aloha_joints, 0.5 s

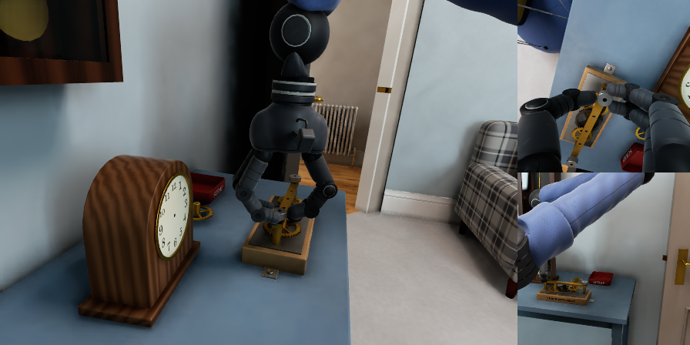R joints 116 22 -110 125 -69 13 161, 581 -12 83, 1 0 -100, 86 51 1, 15, tips 0 -22 158, 15 13 161, -15 18 160. Torso joints 540. Base. Camera 443 401 299, 38 -87 -32, -91 -42 7
[2.021, 0.389, -1.926, 2.185, -1.197, 0.228, 2.803, 0.10, 0.000, -0.022, 0.158, 0.015, 0.013, 0.161, -0.015, 0.018, 0.160, 0.540, 0.000, 0.000, 0.000]

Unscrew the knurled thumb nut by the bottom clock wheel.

[2.057, 0.379, -1.970, 2.184, -1.152, 0.241, 1.951, 0.00, 0.000, -0.015, 0.156, 0.015, 0.008, 0.158, -0.015, 0.011, 0.158, 0.539, 0.000, 0.000, 0.000]
